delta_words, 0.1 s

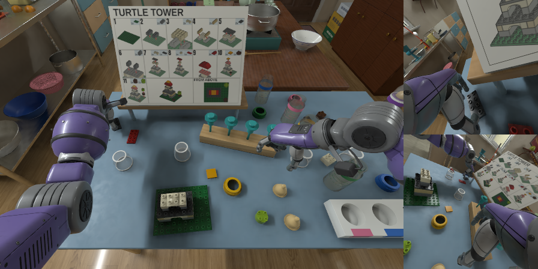R 199 426 252, 0 100 0, -77 0 63, 50, tips 16 2 124, 15 91 126, 6 43 74, -10 40 66. L -350 535 482, 0 100 0, 48 0 -87, 37, tips 15 -11 113, 15 -83 114, 7 -44 74, -10 -40 66. Base. Head 0 52. Camera 1313, 0 79 61, 100 0 0

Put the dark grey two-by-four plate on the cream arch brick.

R open 1t500501500m500500500r500500500 L down 9 near 1 close 1t499499500i500501499m500500500r500500500 B500500500 E499499
